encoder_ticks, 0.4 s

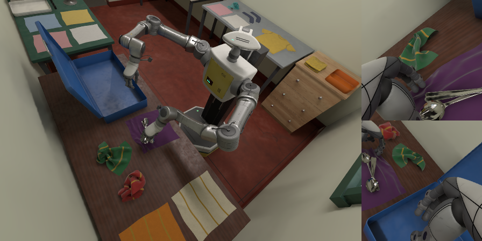R joints 77 76 -60 98 -89 67 -165, 620 -259 973, -8 -3 -100, 90 42 -9, 26, tips 15 29 134, 26 72 135, 7 72 135, -10 43 72. L joints 88 45 -95 109 49 -67 97, 689 61 829, 0 -1 -100, -100 -1 0, 65, tips 12 -10 134, 26 -92 135, 7 -92 135, -11 -43 72. Torso joints 581. Base. Camera 905 474 1776, -40 -36 -84, -81 58 14
2919,2917,1364,3160,1039,2811,176,26,15,29,134,26,72,135,7,72,135,-10,43,72,3050,2563,969,3290,2603,1284,3154,65,12,-10,134,26,-92,135,7,-92,135,-11,-43,72,581,0,0,2048

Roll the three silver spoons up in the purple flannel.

2920,2917,1364,3160,1039,2812,175,26,15,30,134,26,71,135,7,71,135,-10,44,71,3064,2560,972,3297,2618,1275,3157,75,11,-6,134,26,-97,136,7,-97,135,-11,-43,72,580,0,0,2048
